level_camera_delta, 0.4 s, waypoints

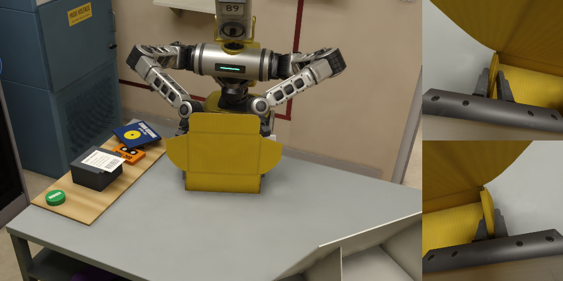R -64 903 1217, -3 88 -48, -100 -1 6, 9. L 157 881 1201, 2 86 -50, -100 5 5, 17. Camera 933, 1 54 84, 100 -1 0

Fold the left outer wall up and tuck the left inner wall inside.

R506504500497500500497 L507519501501500505496
